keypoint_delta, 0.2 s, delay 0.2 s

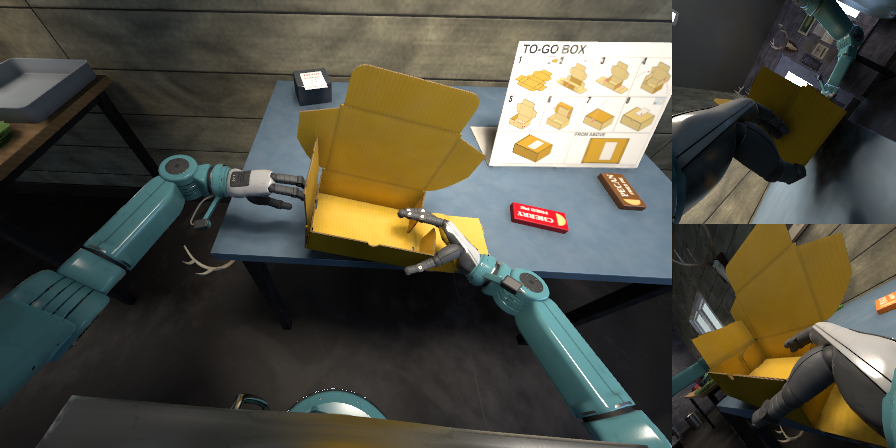R 144 458 292, -99 12 3, 0 -23 97, 96, tips 15 -15 122, 21 106 124, 6 109 124. L -85 430 374, 72 67 16, -69 69 20, 55, tips 15 -11 124, 21 -80 126, 4 -83 125. Base. Head 4 54. Camera 1325, 0 81 59, 100 0 0

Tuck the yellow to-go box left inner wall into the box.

R498501501500497499500500500t500502501i500500500m499499500 L511509499496503501503497499t500500500i500494500m500499501 B500500500 E500500
